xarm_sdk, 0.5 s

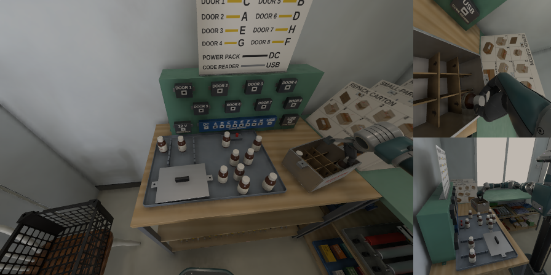R 517 -581 115, -16 -36 -92, 92 -38 -1, 12, tips 16 27 124, 15 63 125, 7 45 63, -11 43 56, -22 42 51. Base. Camera 135 -3 578, 73 3 -69, 4 -100 0
arm.set_servo_cartesian([516.7, -581.4, 114.7, -179.1, 23.0, 67.8])
arm.set_gripper_position(106)
arm.move_thumb(15.6, 26.9, 124.1)
arm.move_index(15.2, 62.8, 125.2)
arm.move_middle(6.7, 45.0, 63.1)
arm.move_ring(-10.5, 42.5, 55.9)
arm.move_little(-21.6, 41.6, 51.0)
base.move(0.0, 0.0, 0.0)

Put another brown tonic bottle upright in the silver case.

arm.set_servo_cartesian([516.8, -581.0, 103.4, -179.1, 23.0, 67.8])
arm.set_gripper_position(136)
arm.move_thumb(15.6, 24.2, 124.2)
arm.move_index(15.1, 65.5, 125.6)
arm.move_ring(-10.8, 42.8, 55.5)
arm.move_little(-20.8, 40.8, 51.8)
base.move(0.1, 0.1, 0.0)
